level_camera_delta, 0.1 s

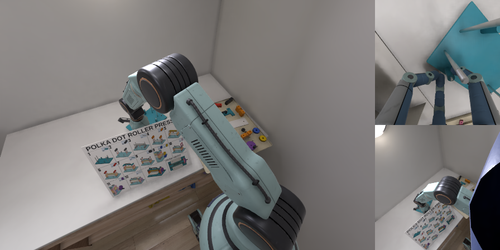R -245 689 436, -4 100 3, 52 -1 85, 15, tips 0 -5 142, 24 27 151, 1 6 140. Base. Head -26 54. Camera 732, 0 81 58, 100 0 0

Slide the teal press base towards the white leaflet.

R504503490498500499485t500501499i474472486m501494498 B500500500
